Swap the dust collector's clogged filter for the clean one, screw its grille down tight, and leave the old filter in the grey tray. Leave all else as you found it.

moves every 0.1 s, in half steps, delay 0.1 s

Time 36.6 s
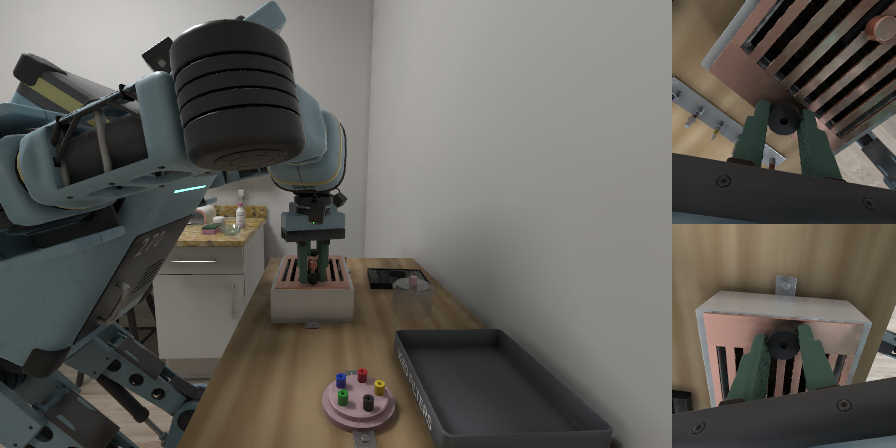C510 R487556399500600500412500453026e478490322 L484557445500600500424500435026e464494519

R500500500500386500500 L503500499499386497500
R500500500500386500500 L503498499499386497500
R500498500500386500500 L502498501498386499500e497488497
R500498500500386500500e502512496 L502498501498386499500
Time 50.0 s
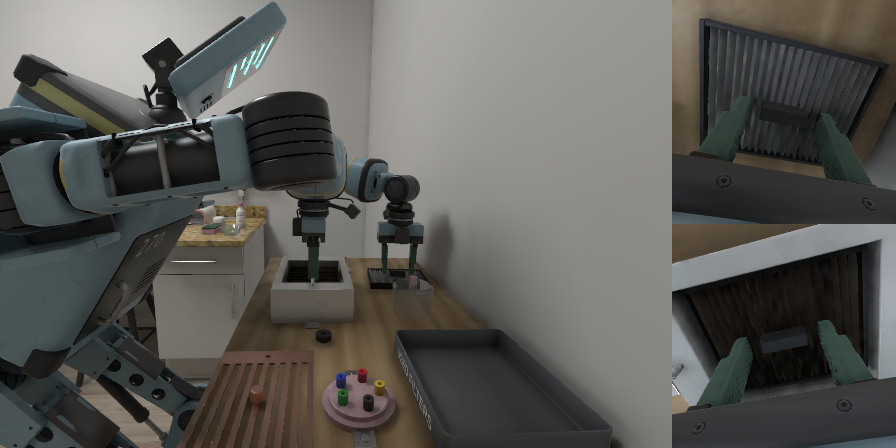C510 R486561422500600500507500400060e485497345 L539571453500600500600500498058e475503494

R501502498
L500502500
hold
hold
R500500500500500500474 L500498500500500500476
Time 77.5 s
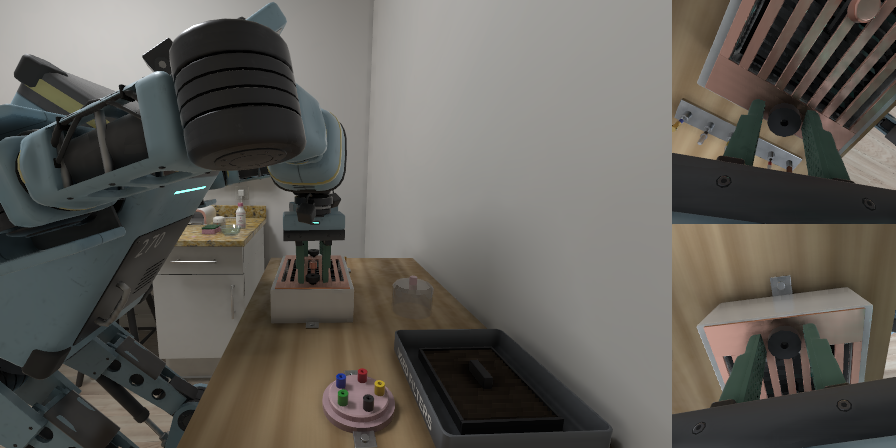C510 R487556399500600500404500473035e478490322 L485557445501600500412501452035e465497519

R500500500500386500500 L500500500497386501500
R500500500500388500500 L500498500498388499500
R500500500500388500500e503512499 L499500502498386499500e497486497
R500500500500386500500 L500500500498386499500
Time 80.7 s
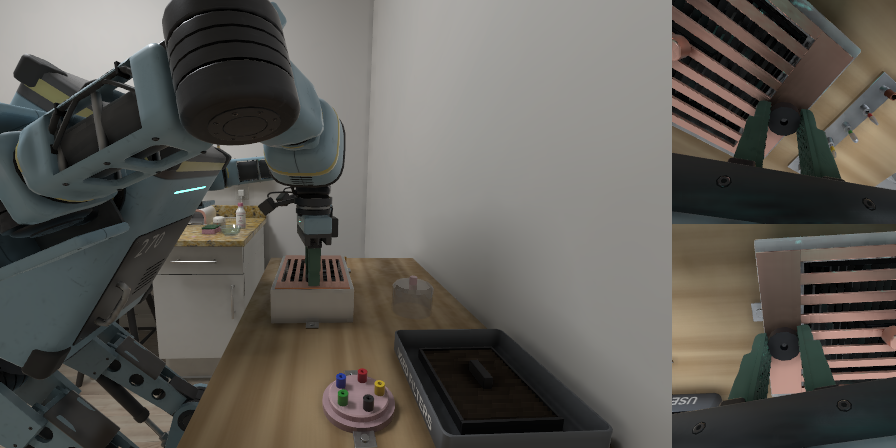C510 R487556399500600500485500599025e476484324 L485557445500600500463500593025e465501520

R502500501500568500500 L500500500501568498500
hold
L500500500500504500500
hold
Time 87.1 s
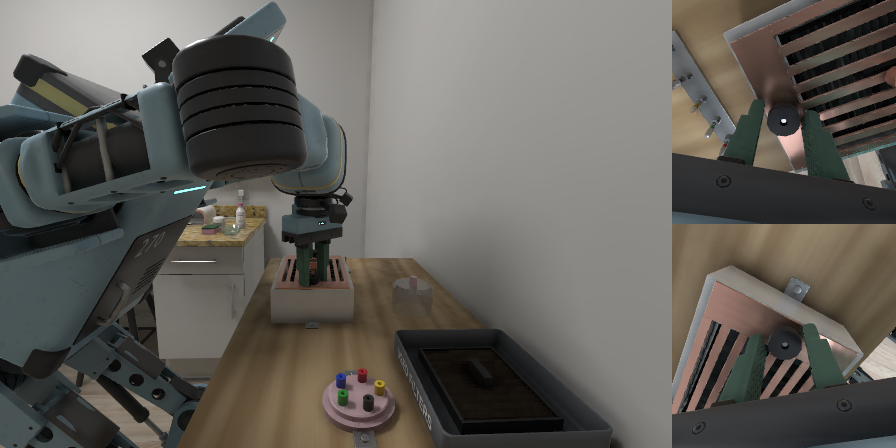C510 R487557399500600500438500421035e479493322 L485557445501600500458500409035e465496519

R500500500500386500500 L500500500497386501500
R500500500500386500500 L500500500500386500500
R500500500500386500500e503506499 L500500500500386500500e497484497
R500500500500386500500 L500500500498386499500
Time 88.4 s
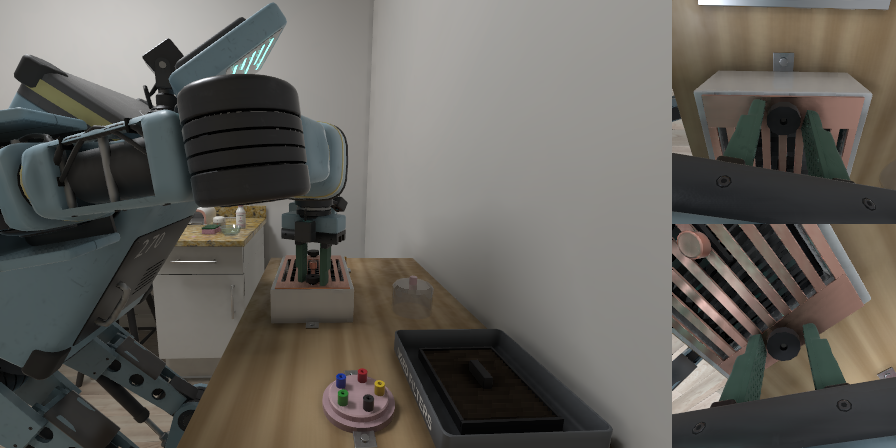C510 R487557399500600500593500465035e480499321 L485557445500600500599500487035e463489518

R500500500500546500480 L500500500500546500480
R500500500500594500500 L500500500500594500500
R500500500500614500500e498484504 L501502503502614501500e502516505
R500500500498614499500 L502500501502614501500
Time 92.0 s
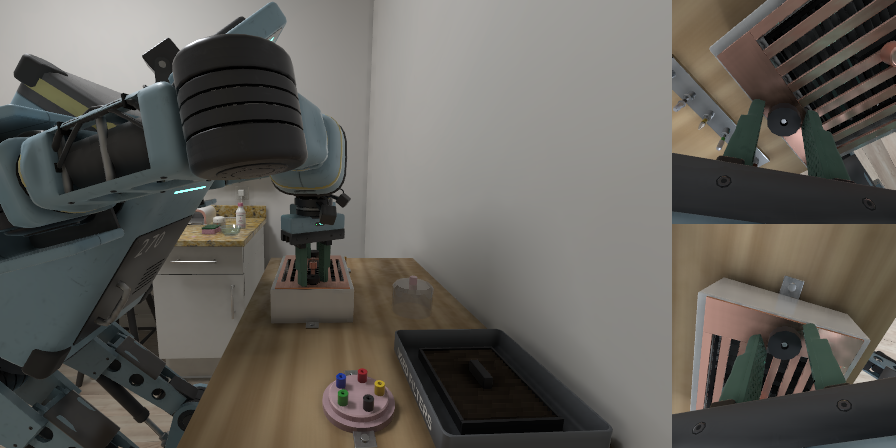C510 R487557399500600500423500436035e479492322 L485557445501600500440500420035e465497519

R500502500500386500500 L500500500498386499500
R500500500500386500500e501508498 L500500500498386499500e497482497
R500500500500388500500 L500500500498388499500
R500498500500386500500 L500498500498386499500
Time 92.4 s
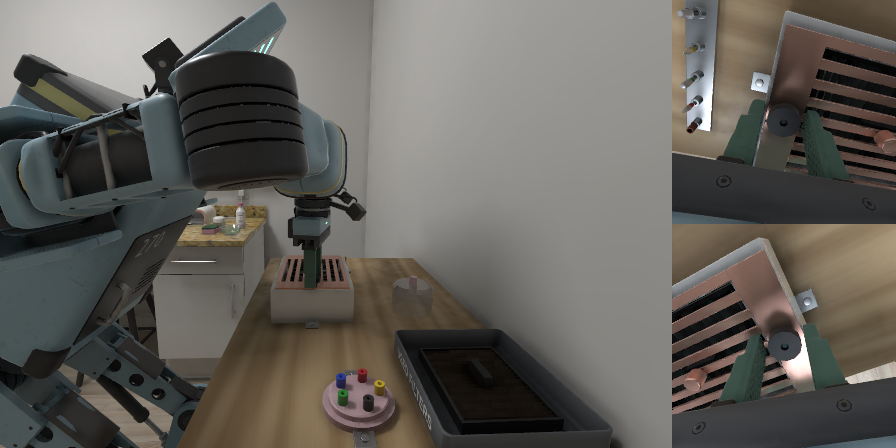C510 R487557399500600500497500400035e479495321 L485558445500600500519500402035e464494519

R500500500500386500500 L500500500497388501500e497490501
R500502500500386500500 L500500500497386501500
R500500500500388500500e502506501 L500500500500386500500e497482497
R500502500498402499480 L498502499500402500480
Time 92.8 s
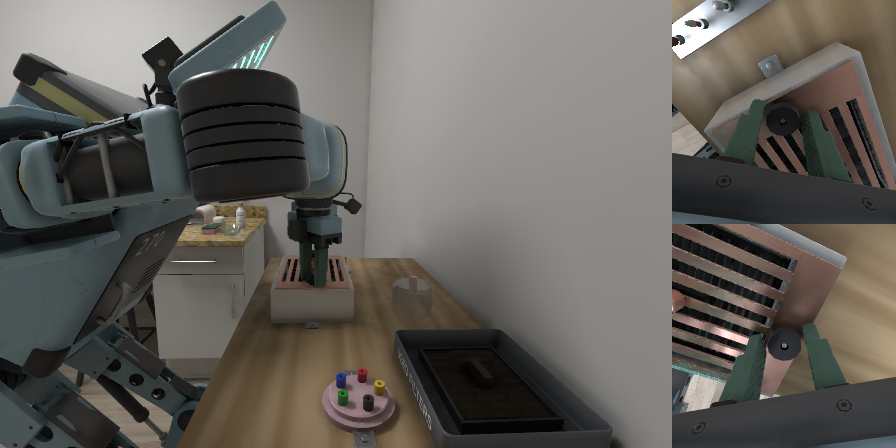C510 R487557399500600501572500431035e479498321 L485557445500600499586499449035e464492519

R500500500498480499500 L500500500500480500500
R500500500500564500500 L500498500500564500500
R500500500500604500500e498488499 L502498501500604500500e501510503
R500500500500612500500 L502498501500614500500
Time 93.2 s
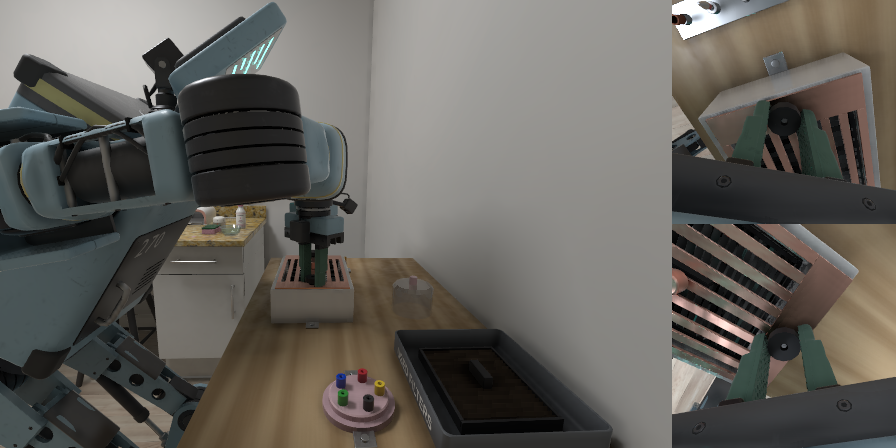C510 R487557399500600500570500428027e480499321 L485558445500600500584500446027e464491518

R500500500500614500500e497484501 L502498501502614501500
R500500500500616500500 L502498501503614499500
R500500500500614500500 L502498501503614499500e502508501
R500500500500614500500 L502498501503614499500
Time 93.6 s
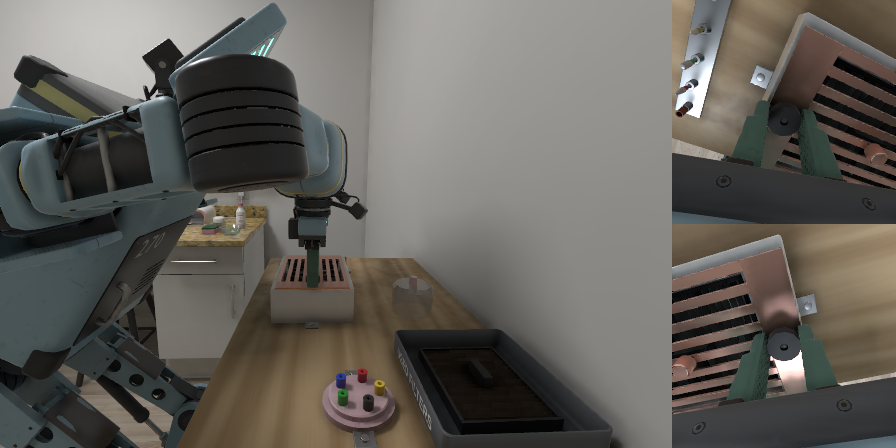C510 R487557399500600500493500400027e479496322 L484558445500600499516499401027e464494519

R500500500500612500500e497486501 L502498501503612499500
R499500502500614500500 L503498499503614499500
R499500502500614500500 L503498499503614499500e503506497
R499500502500614500500 L503498499503614499500
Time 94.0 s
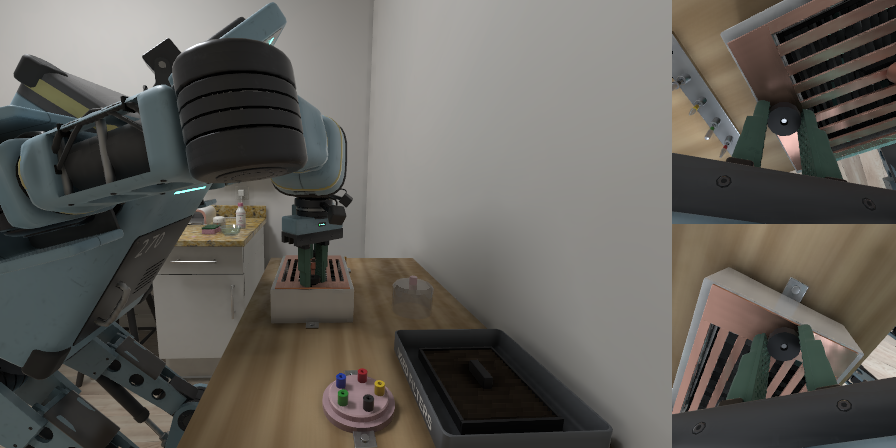C510 R487557398500600500422500438027e479493322 L484558445500600499438499422027e465497519

R499500502500614500500e497484503 L503498499503614499500e503502499
R499500502500614500500 L501498498501614498500
R501500503500612500500 L501498498501612498500
R501498503500614500500e497482503 L501498498501614498500e504504502
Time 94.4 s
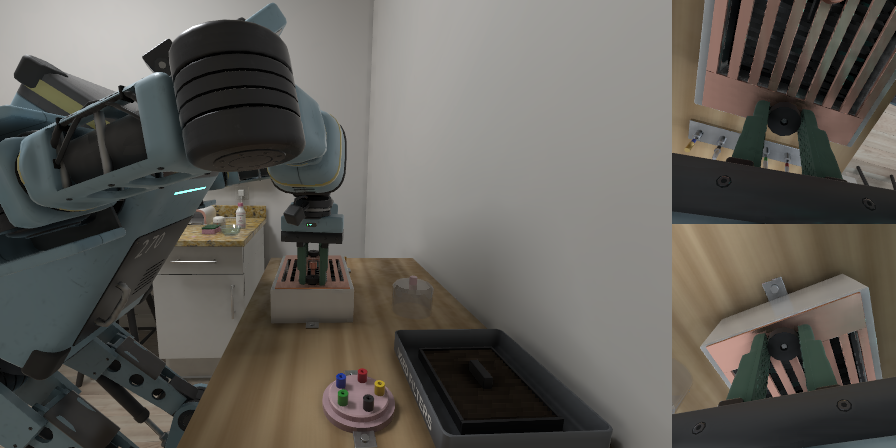C510 R487557398500600500401500516027e478490322 L485558445499600500400499493027e465499519

R501498503500614500500 L501498498501614498500
R501498503500614500500e495476507 L501498498501614498500
R502498501500614500500 L501498498501614498500
R502498501500614500500 L501498498501614498500e501502498
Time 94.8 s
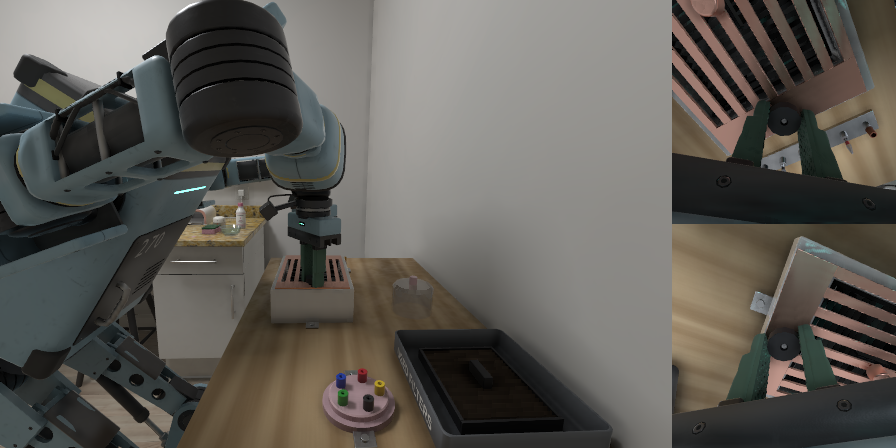C510 R487557398500600500446500584027e477487323 L485558445500600500428500570027e465501519

R502498501500614500500 L501498498501614498500
R502498501500614500500 L500498500500616500500
R502498501500612500500 L500498500500614500500
R502498501500612500500e492478510 L500498500500612500500e498504499
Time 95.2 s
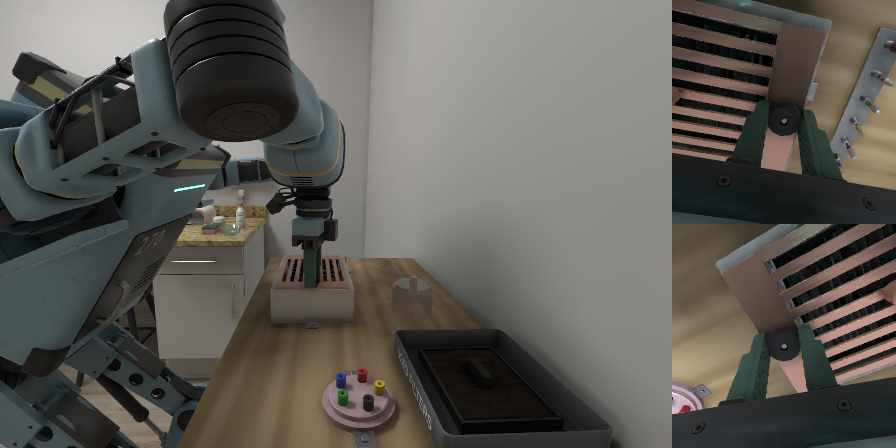C510 R487557399500600500527500596027e477483324 L485558445500600500505500600027e465503519

R502498501500614500500 L500498500502614501500
R502498501500606500500 L500498500503606499500
R502498501500568500500 L500498500501568498500
R502498501500526500500
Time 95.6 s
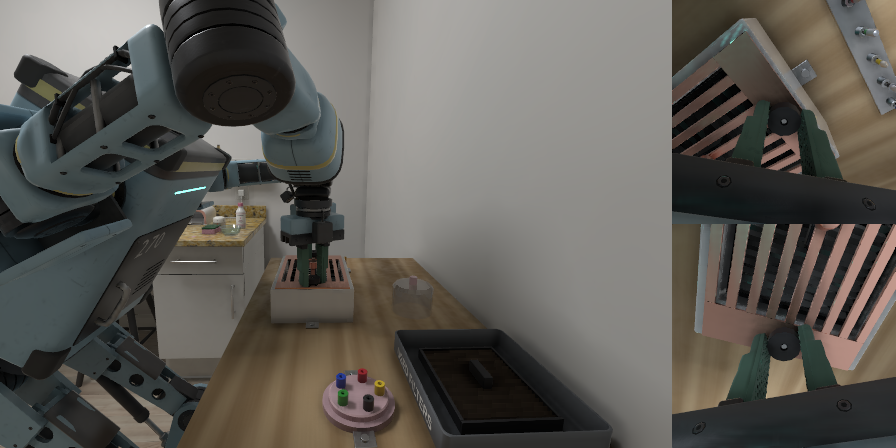C510 R487557399500600500587500550027e475479325 L485558445500600499573500568027e466505520

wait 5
L500496500
hold
hold
R500500500500500500500
hold
hold
hold
R500500500500452500510 L500496500500454500510
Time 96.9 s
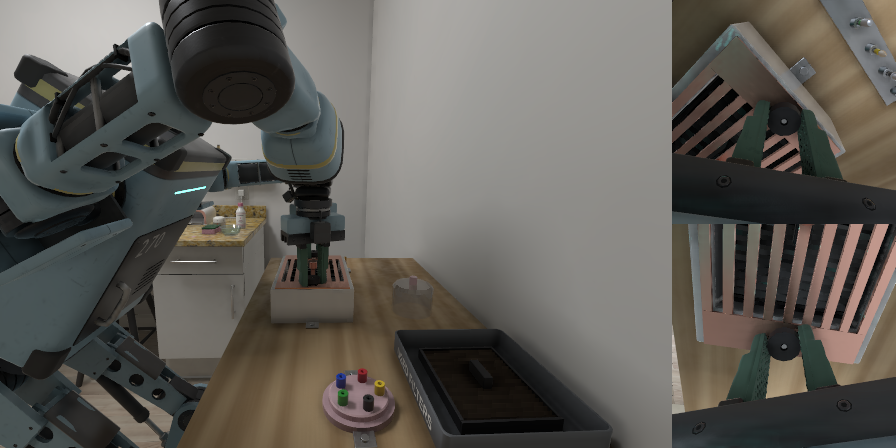C510 R487557399500600500589500545027e475478326 L485558445500600499576500565027e466505520

R500498500500406500508 L500496500500408500508
R500498500500388500500e507520494 L500496500500388500500e500488500
R500500500500386500500 L499500502500388500500
R500502500500386500500 L499502502500388500500
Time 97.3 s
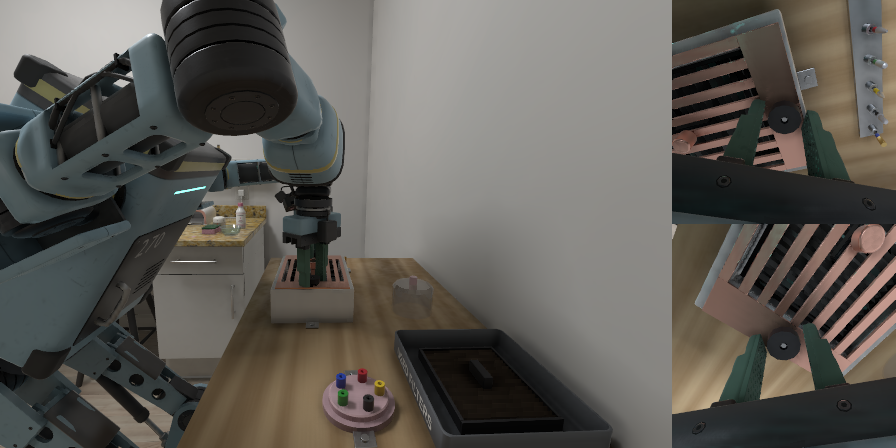C510 R487557399500600500553500585035e476481324 L485557445500600500532500595035e466504520

R500502500500386500500e504518495 L498502499500386500500e498494499
R500500500500386500500 L500502500498386499500
R500498500500386500500 L500500500498386499500e498486499
R500500500500388500500 L500500500497386501500
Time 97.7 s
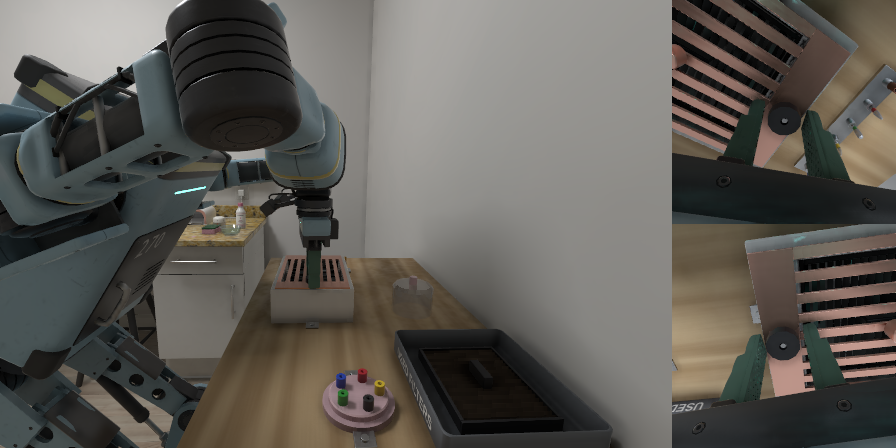C510 R487557399500600500472500596035e477486323 L485557445501600500451500587035e465503520

R500500500501388498500 L500500500499388502500
R500502500500386500500 L500502500499386502500e500492500
R500500500500386500500e502512496 L500498500500386500500
R500500500500386500500 L500498500500386500500
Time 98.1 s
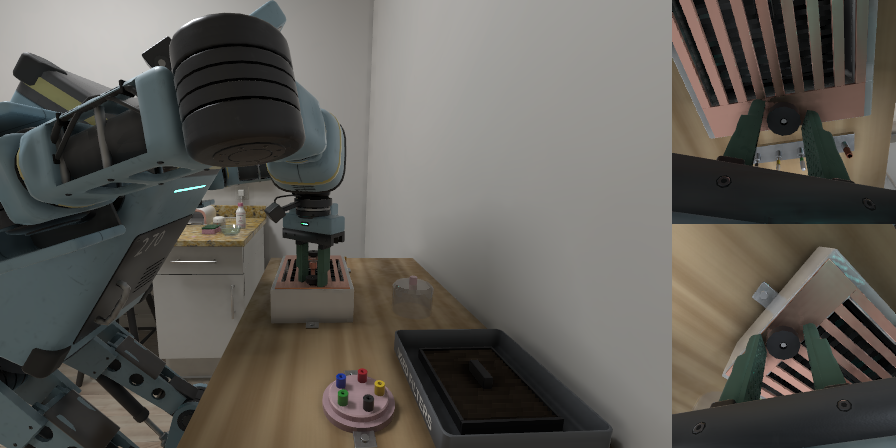C510 R487557399500600500410500544035e478490322 L485558445500600500403500522035e465501519

R500498500500386500500 L500500500498386499500
R500502500500386500500e503512499 L500502500498386499500e498490499
R500502500500388500500 L500500500500388500500
R500500500500386500500 L500498500500386500500
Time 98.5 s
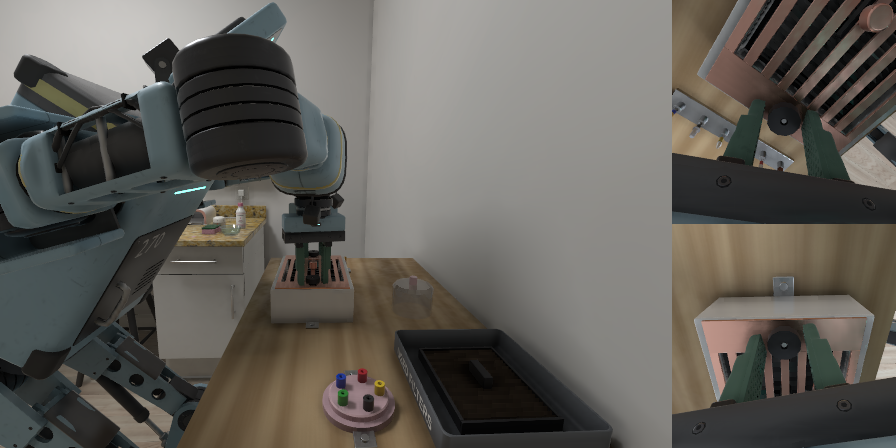C510 R487557399500600500407500462035e479492322 L485558445501600500418500443035e465499519

R500500500500388500500e501512498 L500500500498388499500e500488500
R500500500500386500500 L500500500498386499500
R500500500500400500465 L500500500497402501465
R500500500500478500500e500500500 L500500500500478500500e499498502
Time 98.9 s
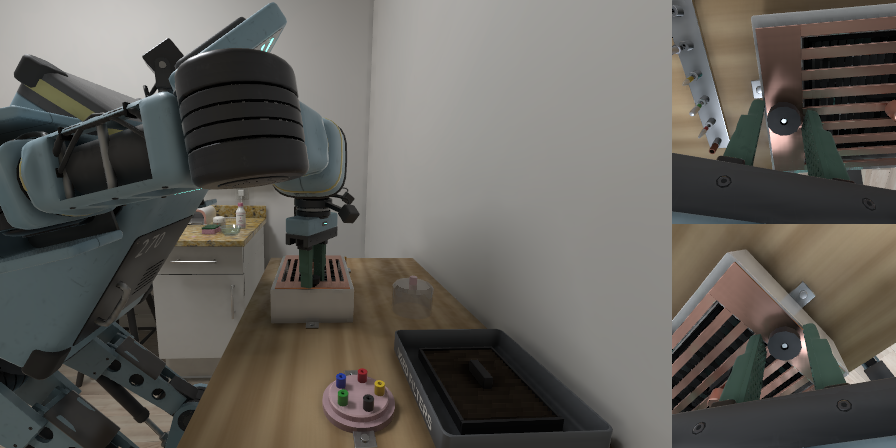C510 R487557399500600500465500406035e479495322 L485557445501600500487500401035e465496519

R500500500500564500500 L500500500500562500500
R500500500500606500500 L500500500500606500500e500504500
R500500500500614500500e497486501 L500500500502614501500
R500500500500614500500 L500500500502614501500
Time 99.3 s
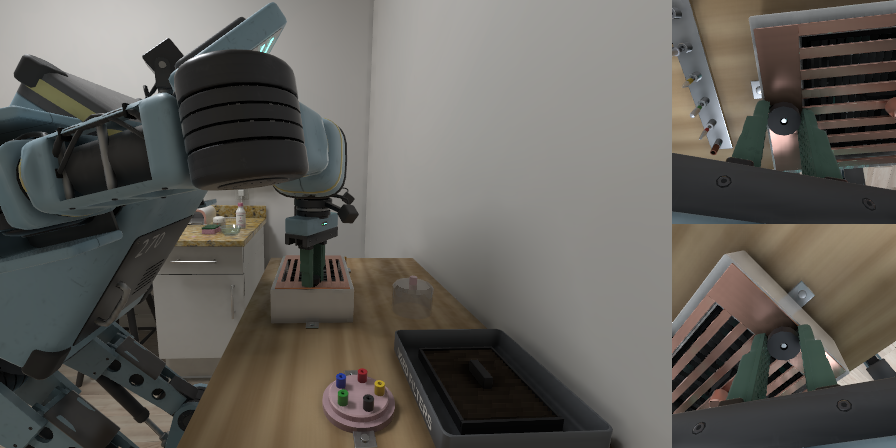C510 R487557399500600500444500417027e479495321 L485557445500600500465500406027e465497519

R500500500500614500500e497480503 L500500500503614499500
R500500500500614500500 L500500500503614499500
R500500500500612500500 L500500500503612499500
R500500500500612500500e497484503 L500500500501614498500
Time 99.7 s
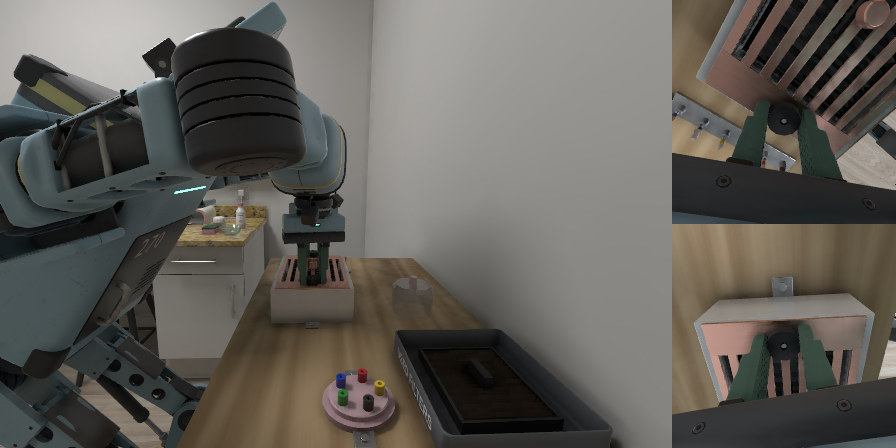C510 R487557399500600500401500486027e478491322 L485557445500600500407500464027e465499519

R499500502500612500500 L500500500501614498500
R499500502500614500500 L500500500501612498500e501502498
R500500500500614500500 L500500500501614498500
R500500500500614500500e496482505 L500500500501614498500
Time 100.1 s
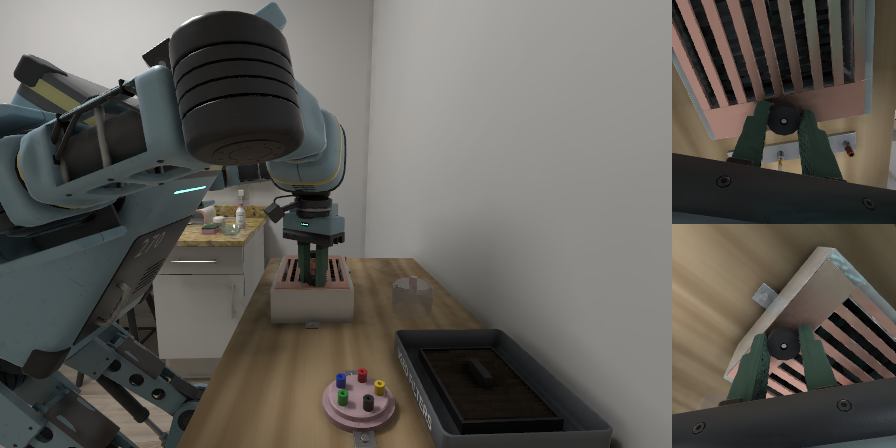C510 R487557399500600500423500563027e478488323 L485558445500600499410500544027e465501520

R499500502500614500500 L500500500501614498500
R499500502500616500500 L500500500501614498500e501504498
R499500502500612500500 L500500500501610498500
R499500502500586500500 L500500500500586500500
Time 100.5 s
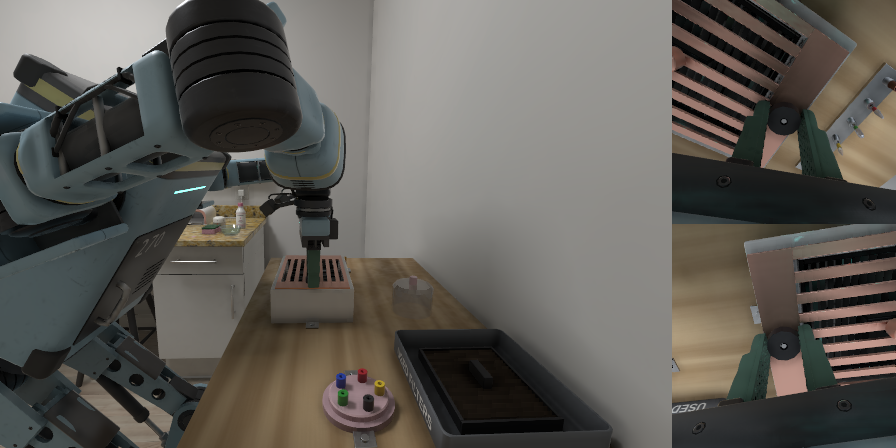C510 R487557399500600500494500600027e477485324 L485558445500600500472500596027e465503520

R500500500500458500500 L500500500500460500500
hold
L500500500500456500500
hold
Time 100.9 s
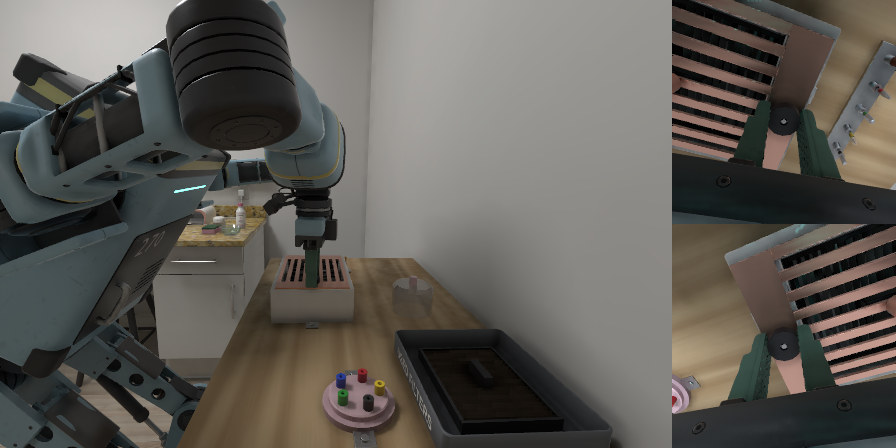C510 R487557399500600500500500600025e477485323 L484558445500600500478500597025e466504520

hold
R500500500500532500500e497488503 L500500500500532500500e499496502
R502500501500564500500 L500500500500564500500
R500500500500580500500 L500500500500580500500
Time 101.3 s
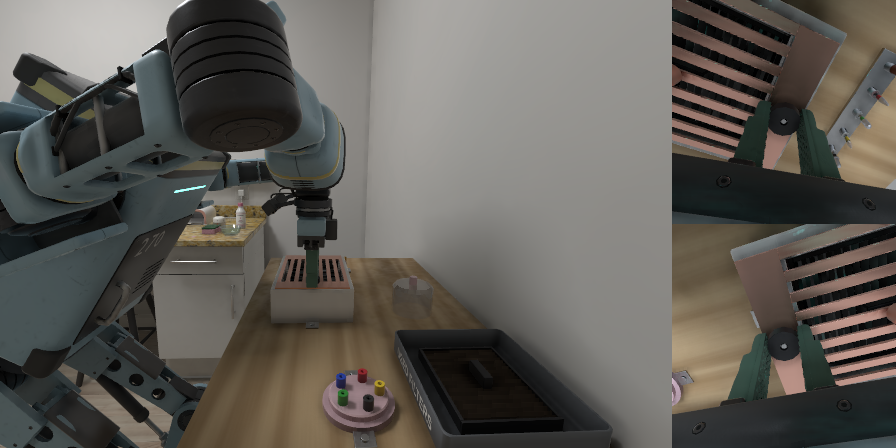C510 R487557399500600500504500600025e477485324 L484558445500600500482500598025e465503520

R500500500500576500500 L500500500500576500500
R500500500500560500500 L500500500500560500500
R500500500500486500500 L500500500500486500500
hold
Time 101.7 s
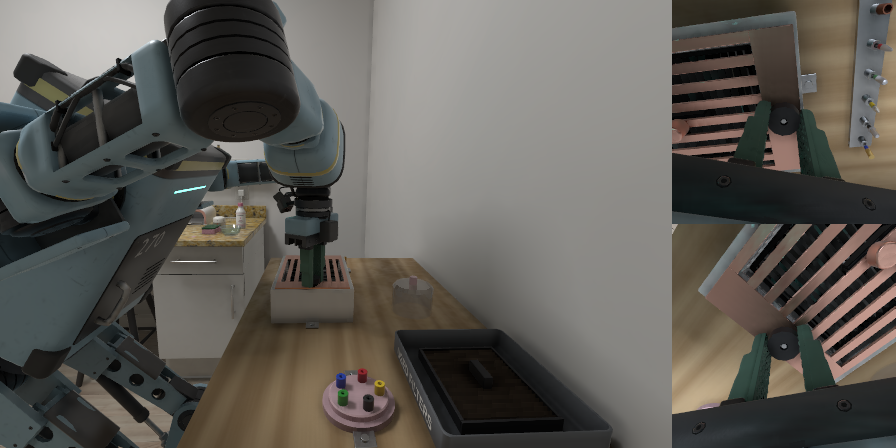C510 R487557399500600500552500586025e476483324 L484558445500600500531500595025e466505520

hold
hold
hold
R500500500500496500519 L500500500500496500519
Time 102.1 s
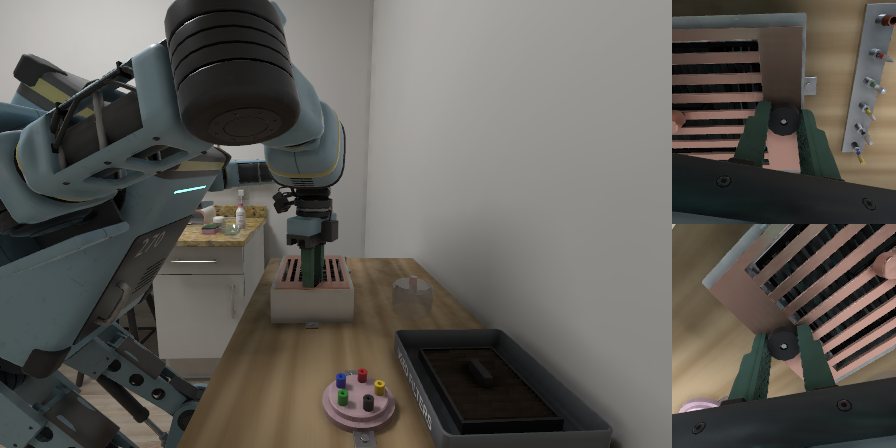C510 R487557399500600500540500592025e477484324 L484558445500600500518500598025e466505520

hold
L500500500500498500500
hold
R500498500500500500503 L500498500500500500503
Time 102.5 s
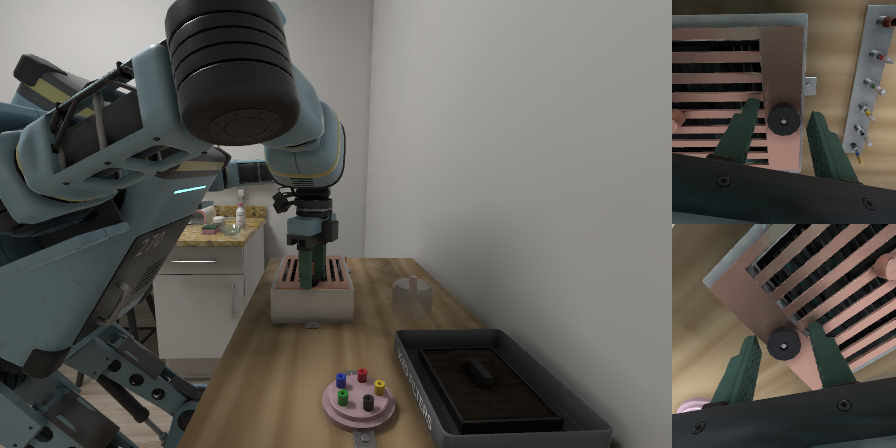C510 R487557399500600500538500592044e477484324 L484558445500600500517500599044e466505520

R500490500 L500490500
R500478500500500500509 L500478500500500500509
R499460497 L499460502e497474503
R499446491500500500504e483470489 L497444507500500500504e494464504
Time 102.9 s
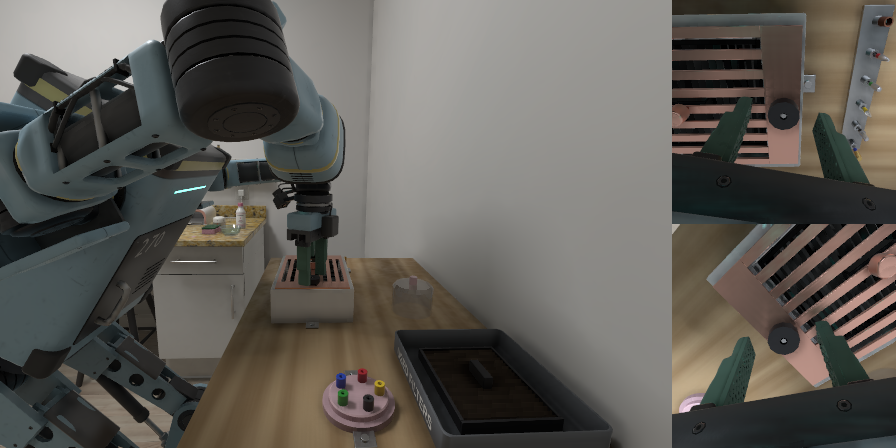C510 R487554399500600500538500592056e476483324 L484554445500600500517500599056e466504520

R498434478 L494436521
R497430464 L489432537
R494436450e472498448 L486438550
R494440446e472508446 L487440553
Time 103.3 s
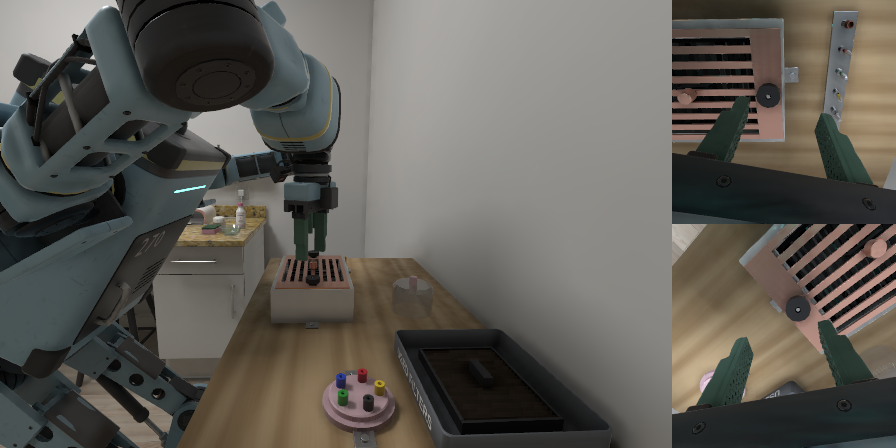C510 R487540393500600500538500592060e471477318 L483541451500600499517501599060e462497523

R496456455 L490456541502500501500
R499472471 L494472526
R501488487 L497488512
R499496497
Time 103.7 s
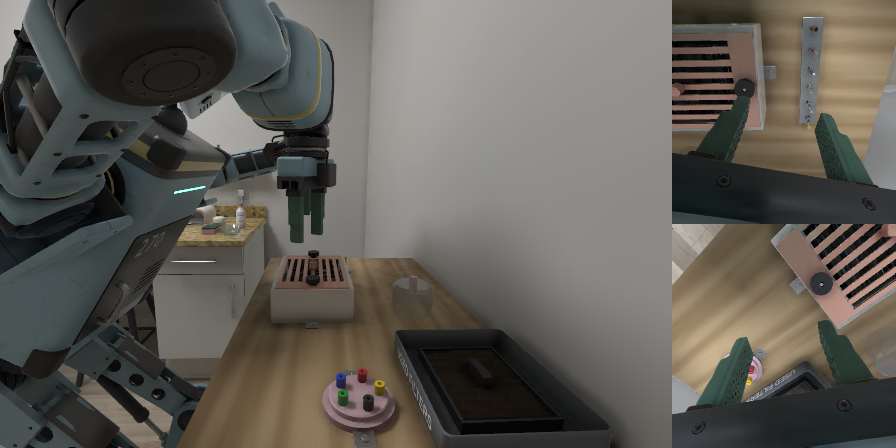C510 R486532384500600500539500592060e466478310 L481532459500600500517500599060e457493529

R500500500
L500500500
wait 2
L500502500
hold
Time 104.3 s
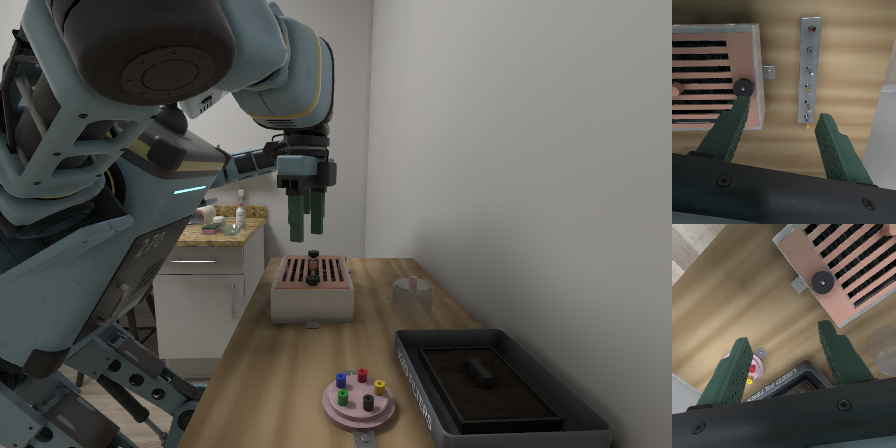C510 R486532384500600500538500592060e466478309 L481532459500600500517500599060e457493530

hold
hold
hold
hold
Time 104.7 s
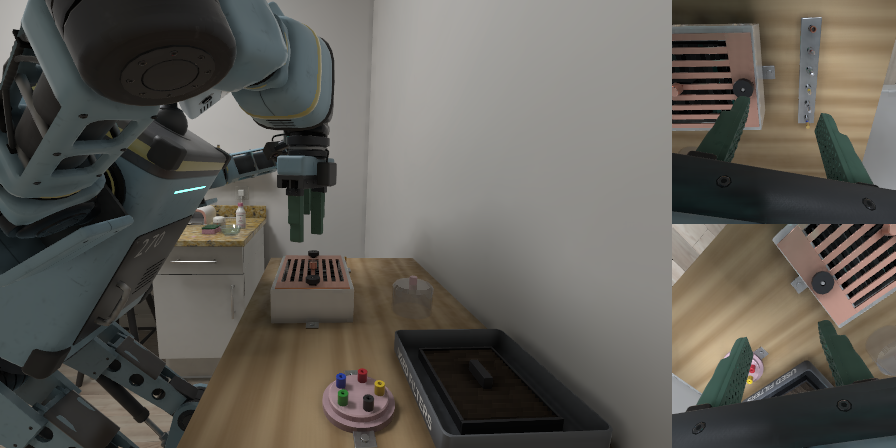C510 R486532384500600500538500592060e466478309 L481532459500600500517500599060e457493530

hold
hold
hold
hold
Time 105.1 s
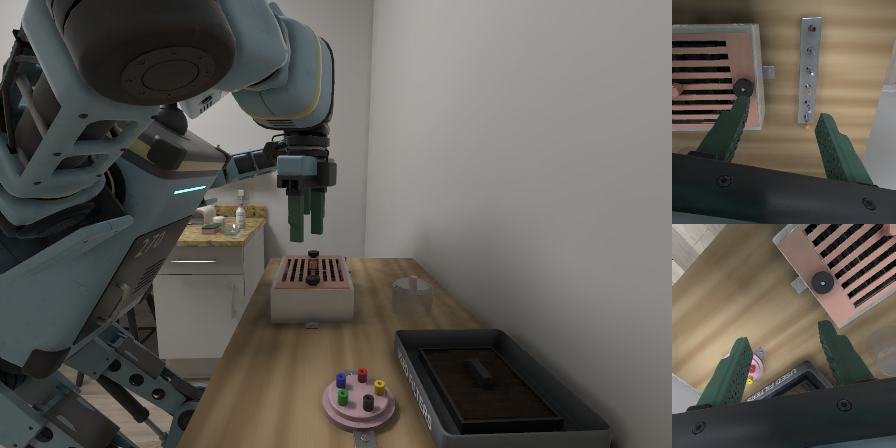C510 R486532384500600500538500592060e466478309 L481532459500600500517500599060e457493530

done
